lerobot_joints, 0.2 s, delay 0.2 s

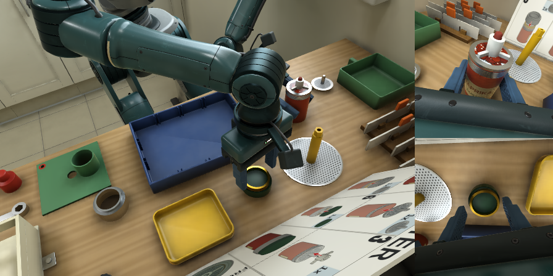R joints 90 13 -102 45 -81 81 -147, 623 -146 43, 1 1 -100, -4 -100 -1, 62. L joints 100 -1 -141 99 -155 83 142, 565 51 38, 94 14 -30, 14 -99 -1, 50. Torso joints 380. Camera 833 -381 496, -55 37 -75, 64 76 -10
{"right_j1.pos": 90.2, "right_j2.pos": 13.5, "right_j3.pos": -102.4, "right_j4.pos": 44.9, "right_j5.pos": -80.9, "right_j6.pos": 80.9, "right_j7.pos": -146.8, "right_grip.pos": 56, "left_j1.pos": 100.1, "left_j2.pos": -1.0, "left_j3.pos": -140.8, "left_j4.pos": 99.0, "left_j5.pos": -155.4, "left_j6.pos": 82.9, "left_j7.pos": 141.6, "left_grip.pos": 46, "t1.pos": 380.3}

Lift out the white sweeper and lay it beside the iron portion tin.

{"right_j1.pos": 95.4, "right_j2.pos": 10.3, "right_j3.pos": -100.6, "right_j4.pos": 50.5, "right_j5.pos": -79.7, "right_j6.pos": 85.3, "right_j7.pos": -138.2, "right_grip.pos": 30, "left_j1.pos": 100.1, "left_j2.pos": -1.0, "left_j3.pos": -140.8, "left_j4.pos": 99.0, "left_j5.pos": -155.4, "left_j6.pos": 83.0, "left_j7.pos": 141.6, "left_grip.pos": 35, "t1.pos": 380.3}
